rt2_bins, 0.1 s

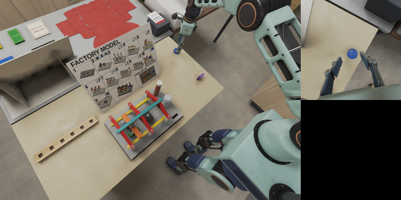R 648 -220 65, 0 1 -100, 66 -76 -1, 70. Base. Camera 283 408 741, 24 -32 -92, -63 -77 10

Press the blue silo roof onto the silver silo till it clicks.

0 128 128 128 128 128 128 125 128 128 128
